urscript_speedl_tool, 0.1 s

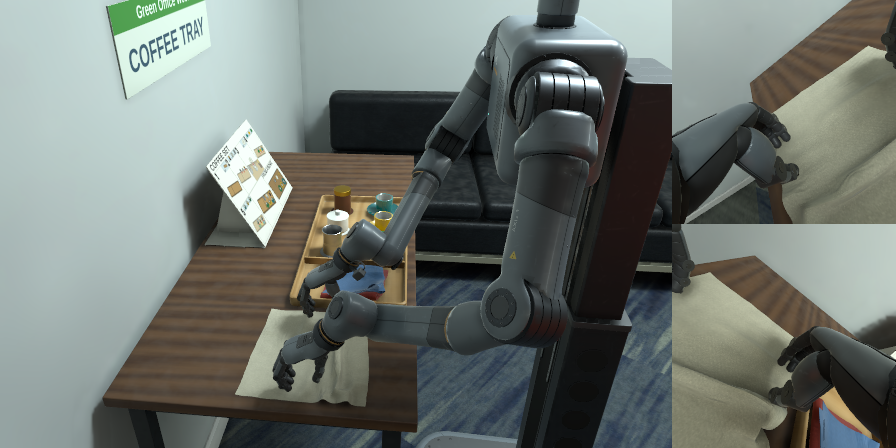R -52 827 1049, 1 100 -5, -99 1 13, 36, tips 17 21 124, 26 73 124, 6 73 125, -15 74 121. L -84 829 836, 1 100 5, 99 -1 -12, 36, tips 17 -21 124, 26 -73 125, 6 -73 124, -15 -73 121. Base. Camera 868, -1 49 87, 100 2 0

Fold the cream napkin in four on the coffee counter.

speedl(in_tool([-0.001, 0.000, 0.017, 0.00, 0.00, 0.00]), a=5) # right
rq_move(162) # right
set_thumb([-0.005, 0.010, 0.000]) # right
set_index([0.000, -0.010, 0.002]) # right
set_middle([0.000, -0.018, 0.000]) # right
set_ring([0.001, -0.014, 0.000]) # right
speedl(in_tool([0.000, -0.001, 0.011, 0.00, 0.00, 0.00]), a=5) # left
rq_move(160) # left
set_thumb([0.000, 0.000, 0.000]) # left
set_index([0.000, 0.000, 0.000]) # left
set_middle([0.000, 0.000, 0.000]) # left
set_ring([0.000, 0.000, 0.000]) # left
set_base([0.000, 0.000, 0.00])
